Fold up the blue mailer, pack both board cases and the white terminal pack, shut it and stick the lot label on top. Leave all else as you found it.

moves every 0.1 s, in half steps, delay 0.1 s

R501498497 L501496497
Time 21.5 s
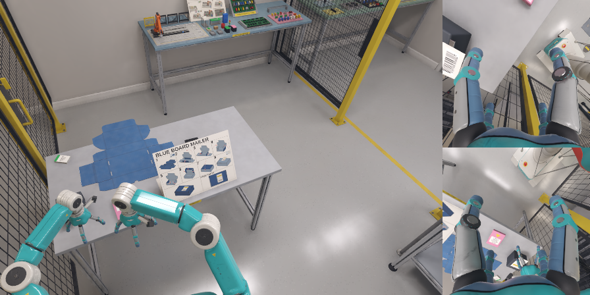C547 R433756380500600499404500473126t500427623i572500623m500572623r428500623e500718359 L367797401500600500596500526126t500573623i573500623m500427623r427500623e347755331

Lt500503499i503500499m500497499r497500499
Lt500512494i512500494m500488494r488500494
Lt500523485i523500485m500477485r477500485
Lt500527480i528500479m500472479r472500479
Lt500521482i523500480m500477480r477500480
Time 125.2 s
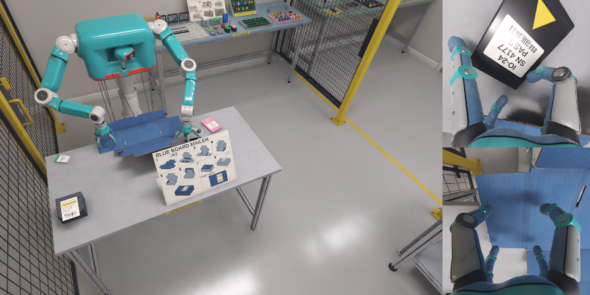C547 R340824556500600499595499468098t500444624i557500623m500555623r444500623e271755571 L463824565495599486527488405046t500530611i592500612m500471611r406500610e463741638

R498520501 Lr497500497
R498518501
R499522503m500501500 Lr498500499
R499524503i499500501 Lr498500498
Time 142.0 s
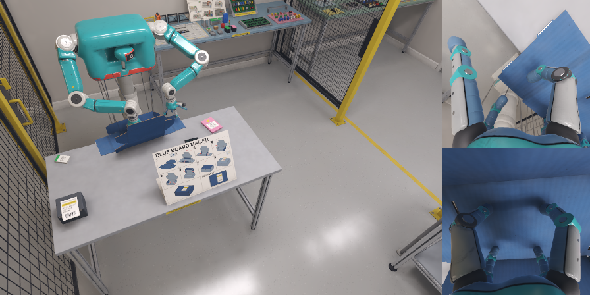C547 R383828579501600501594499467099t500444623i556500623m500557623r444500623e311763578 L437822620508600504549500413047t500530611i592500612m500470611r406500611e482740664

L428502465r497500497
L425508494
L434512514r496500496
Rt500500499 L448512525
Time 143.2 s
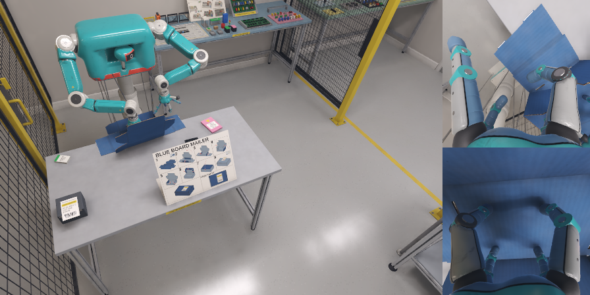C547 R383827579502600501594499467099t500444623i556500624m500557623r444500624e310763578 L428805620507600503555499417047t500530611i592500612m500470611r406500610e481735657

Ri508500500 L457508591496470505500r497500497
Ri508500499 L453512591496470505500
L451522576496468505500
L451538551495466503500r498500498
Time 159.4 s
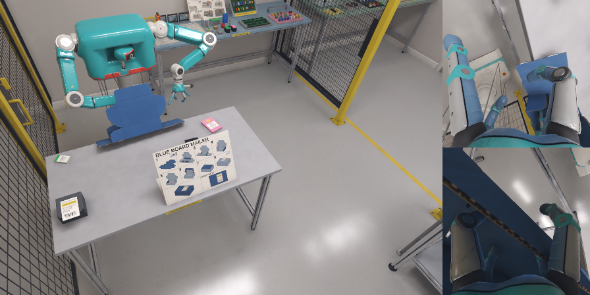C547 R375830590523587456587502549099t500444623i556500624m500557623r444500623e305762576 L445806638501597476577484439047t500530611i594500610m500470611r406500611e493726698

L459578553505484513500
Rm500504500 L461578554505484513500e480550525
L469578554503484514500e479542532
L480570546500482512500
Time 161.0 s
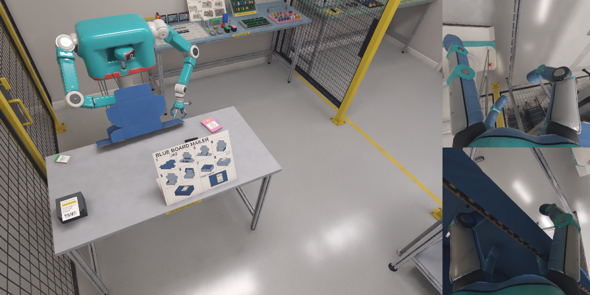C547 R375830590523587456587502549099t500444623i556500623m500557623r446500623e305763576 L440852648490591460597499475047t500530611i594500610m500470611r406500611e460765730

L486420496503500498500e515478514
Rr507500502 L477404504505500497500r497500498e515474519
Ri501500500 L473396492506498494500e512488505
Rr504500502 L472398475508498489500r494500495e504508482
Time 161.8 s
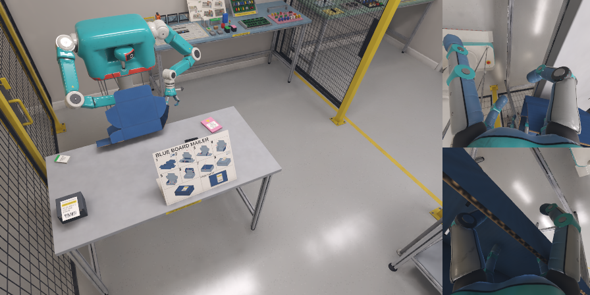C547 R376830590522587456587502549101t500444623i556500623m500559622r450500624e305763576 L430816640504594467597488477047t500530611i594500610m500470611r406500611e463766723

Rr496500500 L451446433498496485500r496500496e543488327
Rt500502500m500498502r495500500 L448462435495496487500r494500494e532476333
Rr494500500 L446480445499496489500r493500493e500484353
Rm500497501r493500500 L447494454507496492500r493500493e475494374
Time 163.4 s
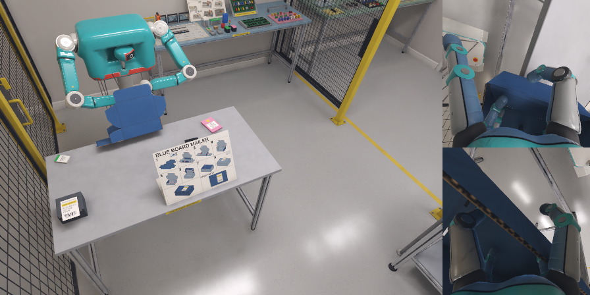C547 R376830590522587457587502549101t500443623i556500623m500558623r440500622e305763576 L410817610523595477597477501047t500530611i595500610m500470610r399500604e461762656

Rr503500501 L510526481480500502500r501500500
Rt500504501r505500501 Lm500500503r501500501
Rm500492501 Lr501500501
Rm500492502r506500502 Lm500502502
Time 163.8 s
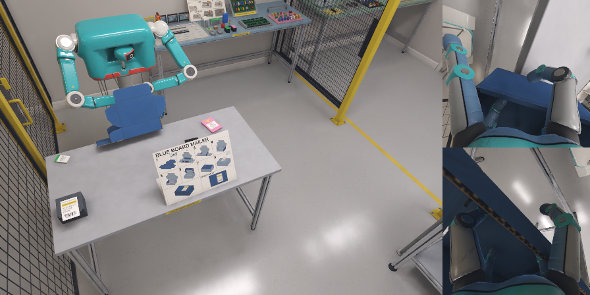C547 R376830590522587456587503549101t500443623i556500623m500558623r439500622e305763576 L410820607521591465598479503048t500530611i595500610m500468611r403500608e462763660

R496516489505500504500r507500502 L509504495499500498500r499500499
R496516489511500508500t500504501r508500502 L514508483497508499500m500503501r499500499
R498514488515502510500m500491502r509500502 L518512471497514499500
R498514488518502511500r510500502 L517516472497512502500m500504500r499500499
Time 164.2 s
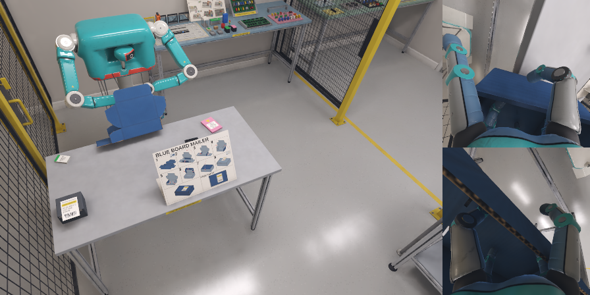C547 R376830590521589459587502550101t500443623i556500623m500558623r439500622e305762576 L411821605520591463598479500049t500530611i595500610m500468612r404500609e462763660

R496514489518500511500 L513520481497508506500m500505500
R496516489518502511500r511500502e504488491 L510520485498504508500
R497516490518502511500m500490501r512500502e505490493 L507520487499502507500m500504499
R497516490518500511500r513500502 L505518488503502505500
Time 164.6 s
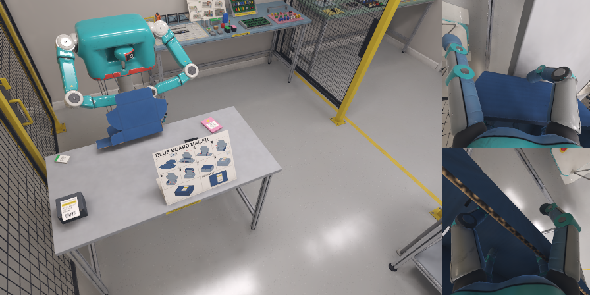C547 R376829590517593468587501550101t500443623i556500623m500558623r440500623e305760574 L412824601514591460598483495047t500530611i595500610m500470613r404500609e464762661

R495516491518500511500r514500502 L504514491506502506500t500497500i501500499m500499500r499500499
R495516491518502511500 L507508492508502507500m500498501
R495516491518502511500t500505501m500490501r514500501 L507504496513500507500t500497500
R493516492518500511500r515500501 L505502497516500507500t500497500r499500499e505488488
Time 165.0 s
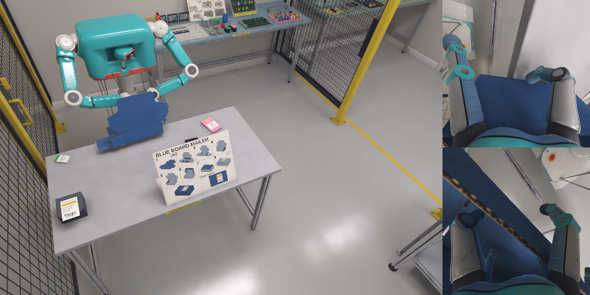C547 R376829590512597478587501550101t500443623i556500623m500557623r441500623e306758572 L413827599509593464599488494046t500528611i595500610m500468613r405500609e464762661

R493516492516500512500 L505502497516500507500t500494500
R493516492516502512500r514500501 L505500497513500507500
R494516494518502511500t500505500m500489501 L505500497513500507500t500495500m500501500
R493516495518502511500 L505500497515500506500t500496500
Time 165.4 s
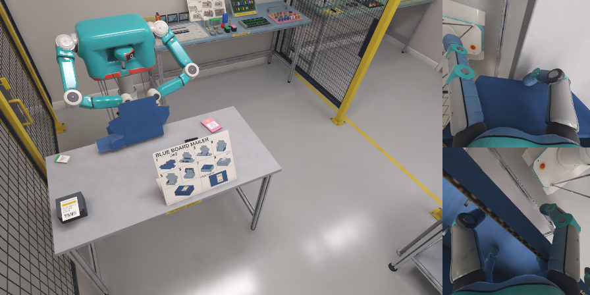C547 R376828590507599488587500550100t500443624i556500623m500557623r444500623e307757571 L413827599504596474600493493042t500522611i595500610m500466613r405500610e465759658

R493516495518500511500t500506500 L503502498516500507500t500497500
R493516495517500514500 L503502498516500507500
R492516498516500512500 L503500498513500507500t500498500
Rm500489501r511500501
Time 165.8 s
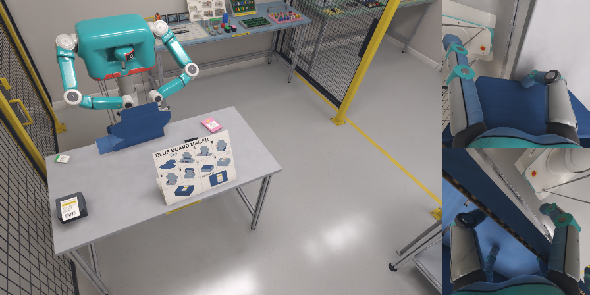C547 R376828589502600499586499550099t500445623i556500623m500557623r445500623e308755570 L414827599499599485600500493040t500519611i595500610m500465613r405500610e465758656

R491518500 Lt500498500m500502500
R491518500503502505500r510500501
Rm500489501
Rt500504500 Lt500498500
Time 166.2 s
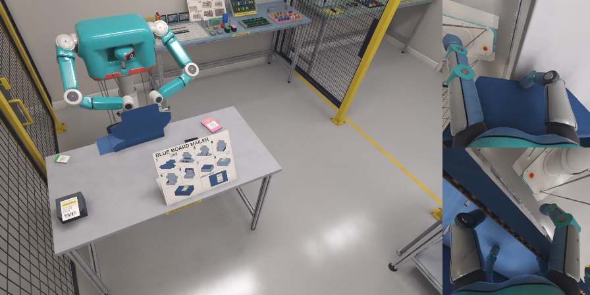C547 R376828589501600501587499550098t500445623i556500623m500556623r445500623e308755570 L414827599498599486600501493038t500517611i595500610m500465614r405500610e465758656

Rr509500501
hold
Rt500503501r508500502 L503500501499502503500t500499500
L503498501496502509500t500498500
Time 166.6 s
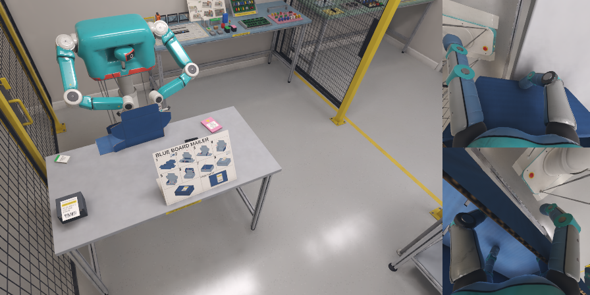C547 R376828589501600501587498550098t500445623i556500623m500556623r446500623e308755570 L414827599498599486600501493037t500515611i595500610m500465614r405500610e465758656

L502496499492500514500
Rr507500501 L500496500489500518500m500502500
Rt500502500m500491501 L500494500490500519500t500498500
Rr506500501 L502492499489500522500t500498500e522496531
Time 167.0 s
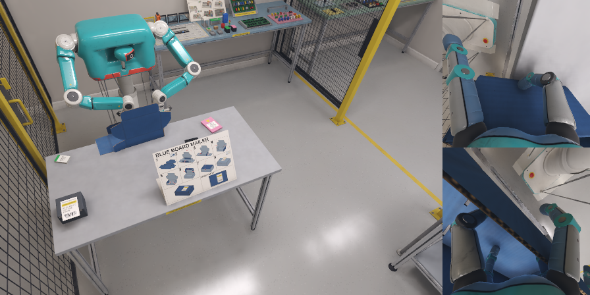C547 R376827589501600500587499550097t500445623i556500623m500555623r446500623e308755570 L414827599488597481599511492035t500513611i595500610m500465614r405500610e467758660

L502492499489500518500t500498500e519496526
L500494500494500510500t500496495i501500499m500514495r500500499
Rm500492502r505500501 Lt500489489i498500501m500528486r502500502
Rt500501501 L499498498t500483483i496500504m500536476r505500504
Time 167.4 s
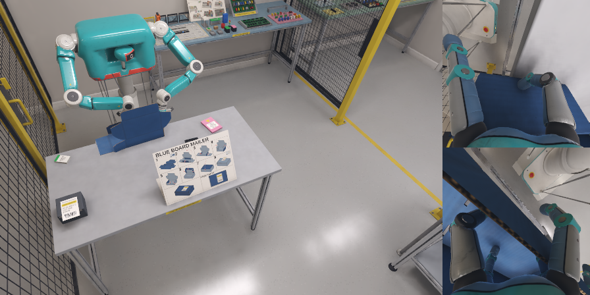C547 R376828589502600500587499550097t500445623i556500623m500555623r446500623e308755570 L414826599478594476597521492031t500512611i594500610m500468614r406500610e471758665

Rr504500501 L499500498502500495500t500485486i494500505m500529482r506500505
L499502498509502483500t500483485i495500504m500531480r506500505
Rt500501500m500493501 L499506498513502474500i495500503r505500504
Rr503500501 L499510498516502471500t500483484m500530481
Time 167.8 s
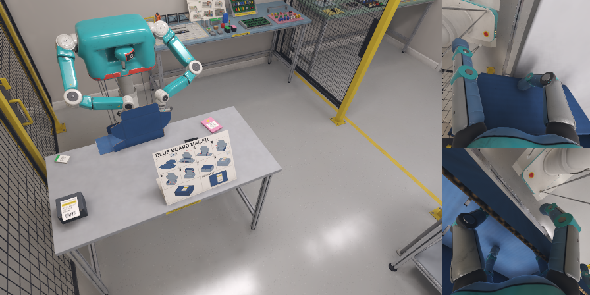C547 R376827589501600501587498550097t500445624i556500623m500555624r446500623e308755570 L414826599485597479599514493029t500512611i588500615m500470612r412500615e470758663

L501512497513502474500t500483483i498500502m500529483r503500502
L502510499507502484500t500483483i495500503m500527485
Rt500500501m500494501r502500501 Lt500484485i494500503m500523489
Rt500500501 Lt500483489i496500503m500516490
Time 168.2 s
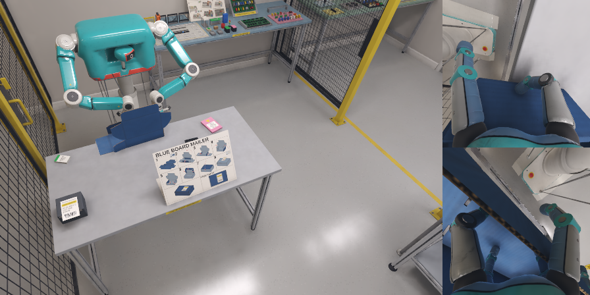C547 R376827589502600501587498550097t500445623i556500623m500555623r446500623e308755570 L415827599498599486600501494012t500508606i584500618m500482607r415500618e465757656

Rt500499500r501500501 Li497500502r501500501
L493502499t500483488i497500501m500517489
Ri500500499 L492504498498504505500i501500499m500518487
Rm500495500r500500501 L490502499494504515500i501500499r500500499
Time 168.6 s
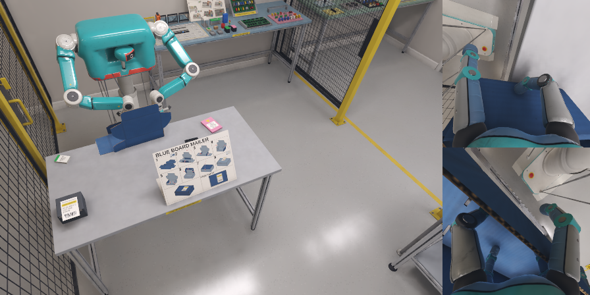C547 R376827589501600501587498550097t500444623i556500623m500555623r446500623e308755570 L415827599499599486600501494011t500505608i579500621m500481609r416500618e465757656

L491498500489504522500i498500501m500519486
L490496499487504526500
Rm500496501r499500501 L490494499484502529500
Ri500500501r499500500 L493492499479500537500t500483484e527500552
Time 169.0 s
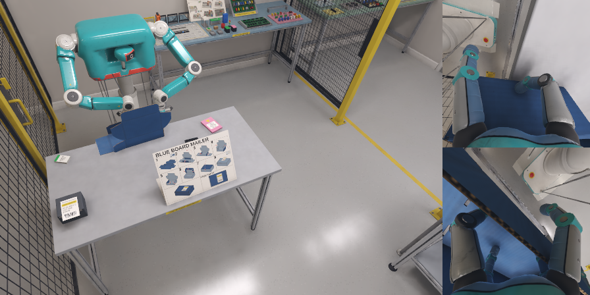C547 R376827589501600500587499550097t500444623i556500623m500555623r445500623e308755570 L415826599488597481599511492011t500507608i578500621m500482610r415500618e469758661

Rr499500500 L495492498481498536500
Rm500497501r499500500 L496494497487496526500t500480481m500515486
Rr499500500
L497496495
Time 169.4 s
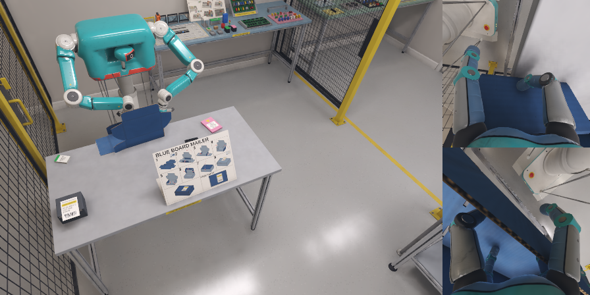C547 R377828589501600501587498550098t500444623i556500623m500555623r445500623e308755570 L414825599475593474597523488013t500510611i577500622m500484610r411500615e472757667

Rr498500501 L497496495495494512500t500479479m500515487
Rm500498502 L497498495499494503500
L497500495503494496500
Rm500499502 L497502495505496493500
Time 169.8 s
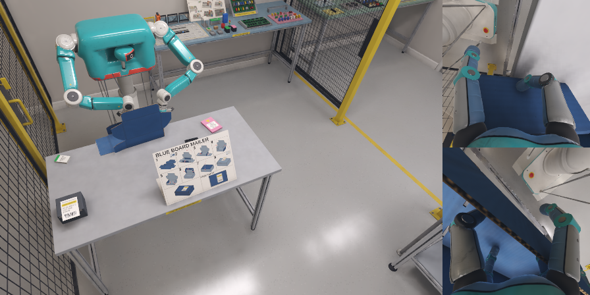C547 R377827589502600501587498550098t500443623i556500624m500554623r445500623e308755570 L414826599479595476598519490012t500509611i577500622m500484610r412500616e471757665

Rm500499501r498500500 L495504496507498492500
Rm500500501 L495506496509498488500
Rr497500500 L494508497510500485500
L494508497511500482500
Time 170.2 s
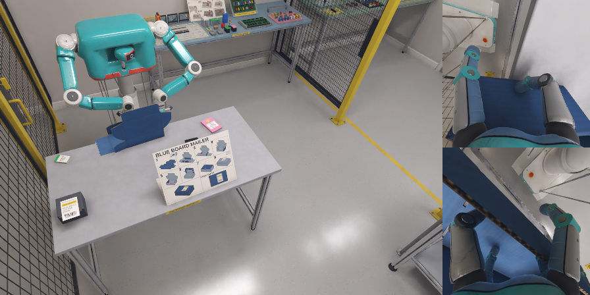C547 R377827589502600501587498550098t500443623i556500624m500554624r445500623e308755570 L415826599490598481599508493011t500507609i577500622m500482609r417500619e469757661

Rm500501501r497500500 L494508497510502485500m500517489
Rm500501500
Rm500502500 Lm500517491
hold
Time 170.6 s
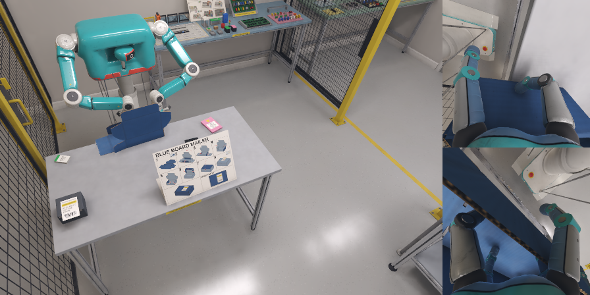C547 R376827589502600501587498550098t500443623i556500624m500554623r445500623e308755570 L415826599498599486600501493012t500506608i577500622m500481608r419500620e465757656

Rr496500500
R490498503m500503500
R490456503
R497412499 Lt500482480
R502390499m500501500r501500500 Lt500481481m500522487
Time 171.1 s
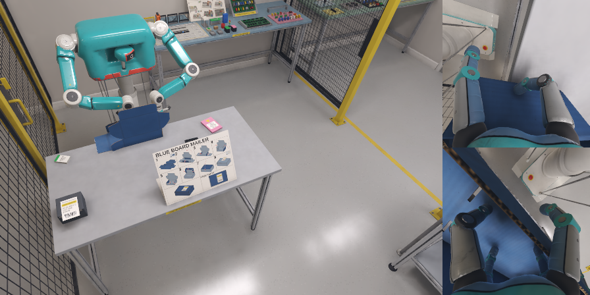C547 R375824589500600502587499550100t500444623i556500624m500557623r442500623e307754569 L414827598498599486600501493010t500504607i577500622m500481610r419500620e465757656

R503408498501506502500m500499500r502500500
R505446493500520500500m500499500r503500500
R506480490500532500500r502500500 L498506505502500499500
R508494489498538501500 Lt500482479m500523485
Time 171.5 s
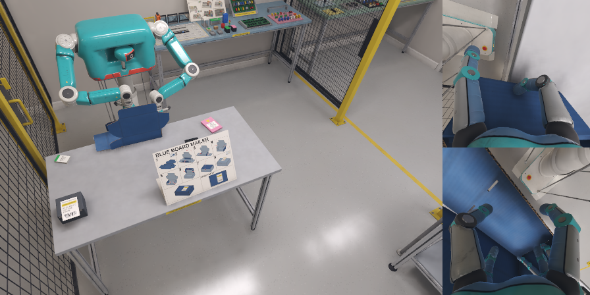C547 R376807588499600502590500544100t500444623i556500624m500557623r443500623e308747565 L414826598498599486600501492010t500503608i577500622m500480611r419500620e465757655

R509496488498540501500
R511496487499538498500
R510498485499538498500
R510498485497538499500
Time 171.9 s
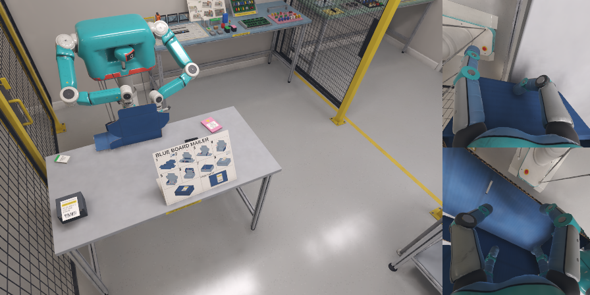C547 R378806585500600501599500517100t500444623i556500624m500556623r443500623e308749566 L414826598499599486600500493010t500503608i577500622m500480611r419500620e465757655

R511500487497538499500
R511500487497538499500
R509506488499536498500
R509518483500532500500
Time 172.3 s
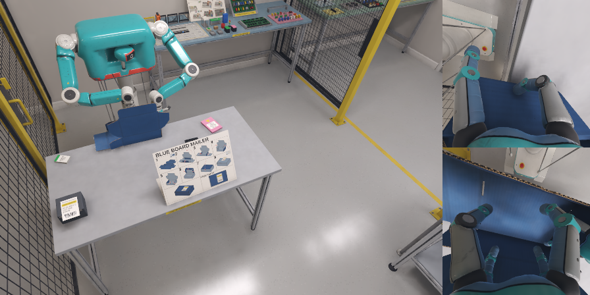C547 R381806582500600500599500488100t500444623i556500624m500556623r443500623e310750567 L414826598499599486600500493010t500503608i577500622m500480611r419500620e465757655

R511540482500524500500
R513572481e512518516
R507586484
R503574489
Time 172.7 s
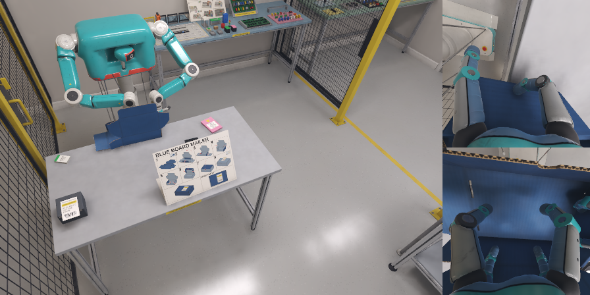C547 R383816578500600500596500471100t500444623i556500624m500556623r443500623e312754570 L414826598499599486600500493010t500503608i577500622m500480611r419500620e465757655

R502552495
R502530499
R500516500
R498516501
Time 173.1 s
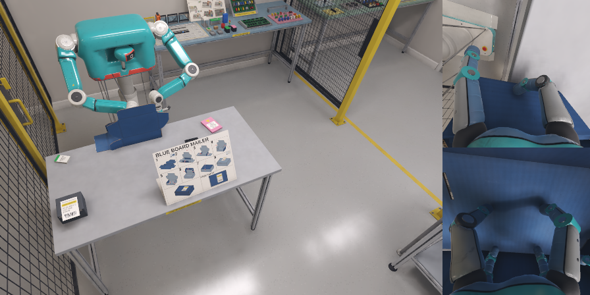C547 R384827577500600500596500472099t500444623i556500623m500556623r443500623e313757574 L414826598499599486600500493010t500503608i577500622m500480611r418500620e465757655

R498518501i501500500
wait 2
Ri501500501
hold
L502498499500500500500
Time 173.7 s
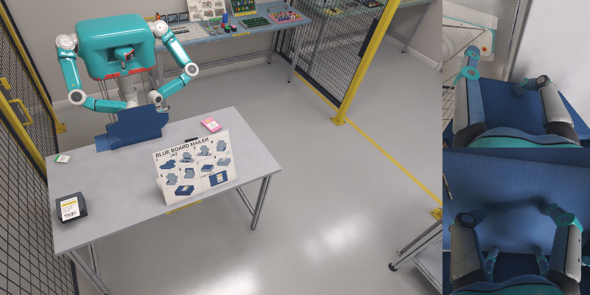C547 R384828576501600500596499472100t500444623i556500622m500556623r443500623e313757574 L414826598500599486600499493010t500503608i577500622m500480611r418500620e465757655

Rr501500501
Lt500482477
Ri501500502
L500502500t500487486m500516491r498500499
Rt500501500 L499504503499502503500t500497497m500504498r499500500
Ri502500502 L497508504500502504500t500501500m500499500
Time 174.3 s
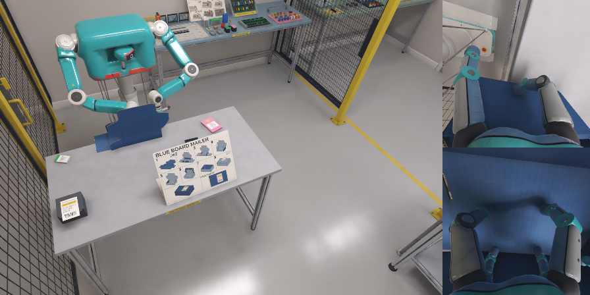C547 R384828576501600501596499472099t500444623i556500623m500556623r443500623e313757574 L414826598500599486600499493009t500503609i577500622m500480611r418500620e465757655

Rr502500501 Lt500503500m500497500r501500501
Rt500499500 L499506503501502502500t500504500m500496500r499500499
R498518501497502502500 Lt500507500i502500499m500494500
Lt500522502i511500494m500487504r497500498
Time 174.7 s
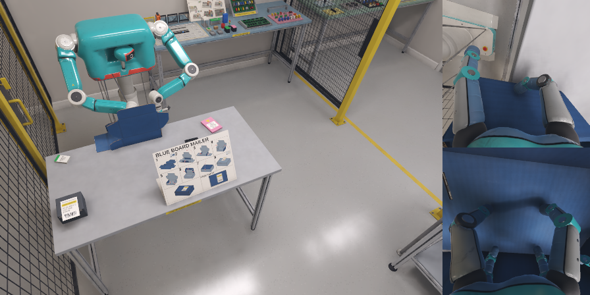C547 R384828576501600501596499472099t500444623i556500623m500556623r443500623e313757574 L413827598498599486600500491014t500506609i577500622m500478611r417500619e465758655

Ri502500501 L503500501t500522502i512500493r489500492
Li511500493m500493502r484500488
L502500499500502500500m500500497r486500489
Lt500503501i509500493m500503497r489500490
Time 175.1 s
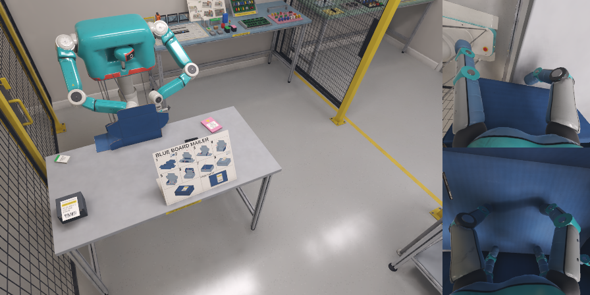C547 R384827576501600501596500472100t500443623i556500623m500556623r444500623e313757574 L413827599499599487600500491047t500527611i587500616m500467615r413500616e465758655

L501498497r493500493
Lr493500492
Rr501500500 L499498498501502502500i503500497r498500498
Li503500497r499500499
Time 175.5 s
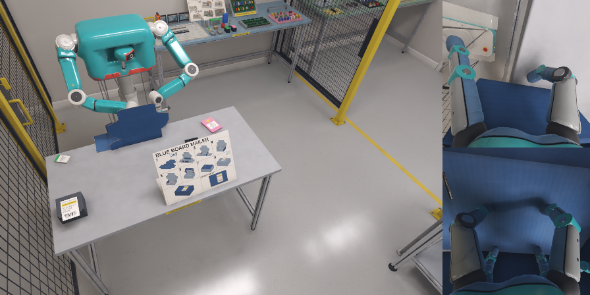C547 R384827576501600501596500472100t500443623i556500623m500556623r444500623e313757574 L414827598499599486600500490047t500530612i594500611m500469612r404500609e465758655

Lr501500501
Ri502500500 L500498500i502500498
Lr498500499
L500498500500502500500
Rt500501500 Li502500498r499500499
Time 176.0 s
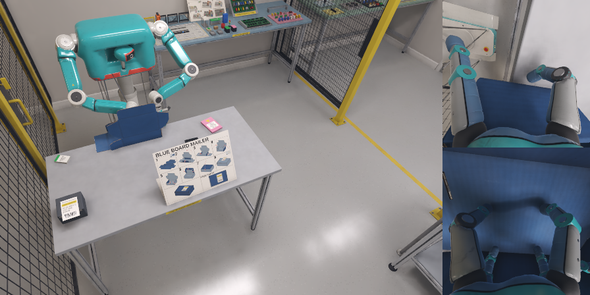C547 R384828576501600501596499472100t500443623i556500623m500556623r444500623e313757574 L413827598498599487599501489047t500530612i593500612m500470612r405500610e465757655

Ri502500501 L501498497i502500498
Li504500496
Rr502500501 L499498498500502500500
hold
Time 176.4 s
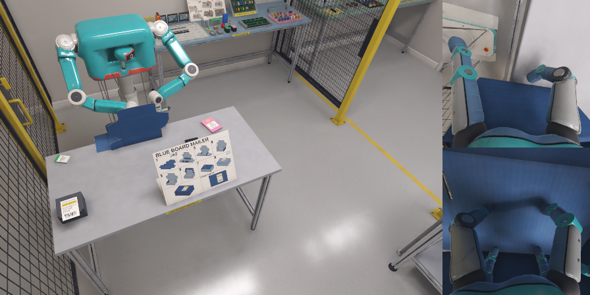C547 R384828576501600501596499472100t500443623i556500623m500556623r444500623e313757574 L413827598498599487599501488047t500530612i592500613m500470612r404500608e465757655

hold
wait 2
L500498500500502500500
hold
Ri502500502
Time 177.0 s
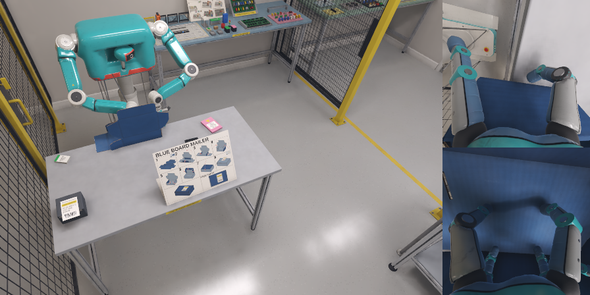C547 R384828576501600501596499472100t500443623i556500623m500556623r444500623e313757574 L413827598498599487599500487047t500530612i592500612m500470612r404500608e464757655

hold
Rt500501500 L501498497500502500500
hold
hold
L500500500
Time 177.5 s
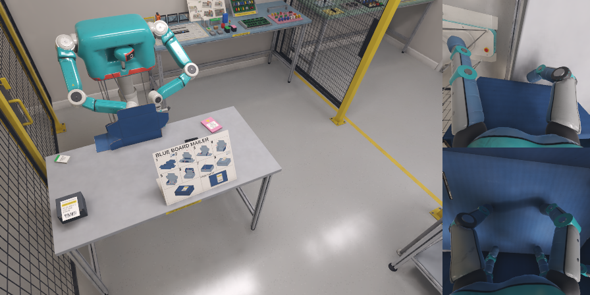C547 R384828576501600501596500472099t500444623i556500623m500556623r444500623e313757574 L413827598498599487599500486047t500530612i592500612m500470612r404500608e464757654

hold
Ri503500501 L500498500500502500500
hold
Rt500499500r501500501
hold
L501500497500502500500
hold
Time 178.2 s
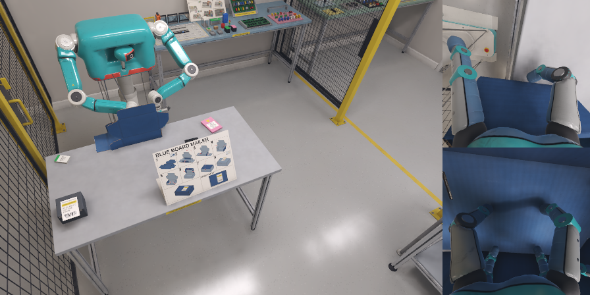C547 R384828576501600501596500472099t500444623i556500623m500556623r444500623e313757574 L412827598498599487599500485047t500530612i592500612m500470612r404500608e464757654

L499498498
Rr501500501 L500498500
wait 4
L501498502
hold
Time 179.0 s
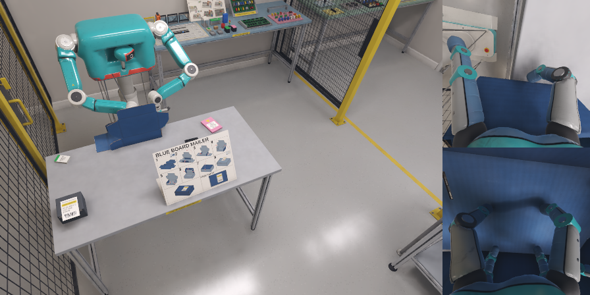C547 R384827576501600501596500472099t500443623i556500623m500556623r444500623e313757574 L412827598498599487599500484047t500530612i592500612m500470612r404500608e464757654

Ri503500500
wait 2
L500480500504502500500
L501460497509502500500
L503436496515502498500
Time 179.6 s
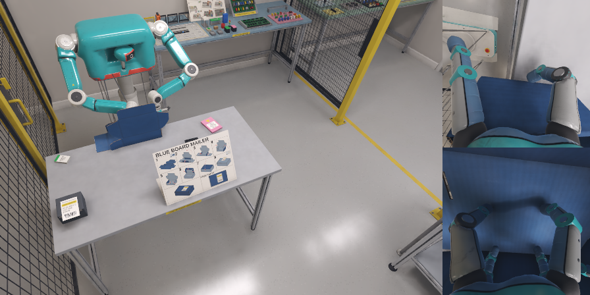C547 R384828576501600500596500472099t500443623i556500623m500556623r444500623e313757574 L412825598498599488599500483047t500530612i592500612m500470612r404500608e465756654

L503422496519504496500
L512420500519510496500
Ri502500501 L523430508515514498500
L547452522509524500500
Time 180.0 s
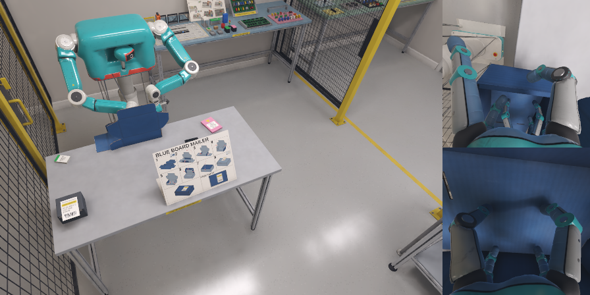C547 R384828576501600500596499472099t500443623i556500623m500556623r444500623e313757574 L413811598500600499598500480047t500530612i592500612m500470612r404500608e466749648

L568476531503534501500
Ri502500502 L583488534498538501500
L591490531498538501500
L597490526498538501500
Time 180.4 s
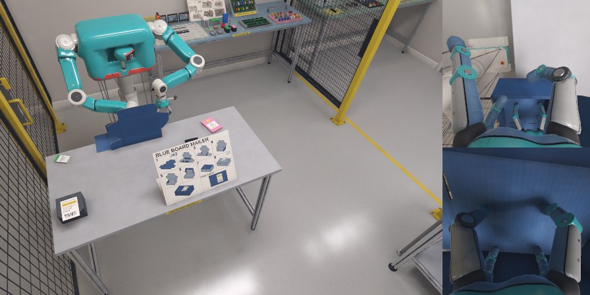C547 R384828576501600500596499472099t500443623i556500623m500556623r444500623e313757574 L426804604500600502591501459047t500530612i592500612m500470612r404500608e476742654

Rr501500500 L599490517498538501500e545456555
L599492501498538501500e535456542
L594492484499538503500
L580494459501538502500
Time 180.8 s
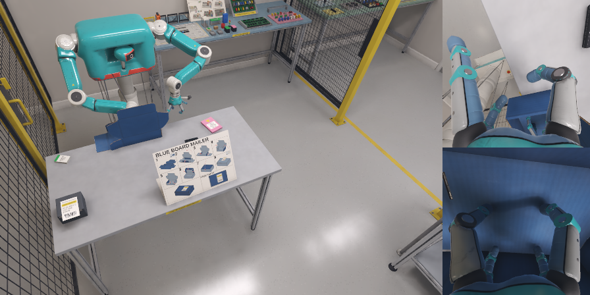C547 R384828576501600501596500472099t500443623i556500623m500556623r444500623e313757574 L447802608500600501576500435047t500530612i592500612m500470612r404500608e486732666

Ri503500501 L566492438500538500500
L552494425500540500500
L541494422500538500500
L509496426500530500500
